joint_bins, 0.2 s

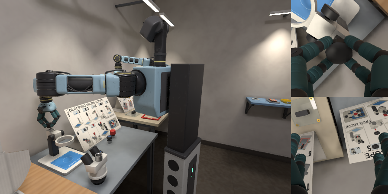R joints 109 27 -98 68 106 -97 -49, 564 -159 377, 0 0 -100, 0 100 0, 112, tips 19 -66 131, 19 66 131, -19 66 131, -19 -66 131. L joints 93 55 -102 73 -85 81 68, 550 382 213, 0 0 -100, 64 77 0, 16, tips 20 14 130, 19 -17 130, -19 -17 130, -19 15 130. Torso joints 725. Base. Camera -373 651 559, 61 -76 -22, -78 -63 1

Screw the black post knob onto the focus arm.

128 128 128 128 128 128 128 255 128 128 128 128 128 128 128 128 128 128 128 128 126 130 128 131 127 123 129 0 128 128 128 129 128 128 129 128 128 129 128 128 128 128 128 128
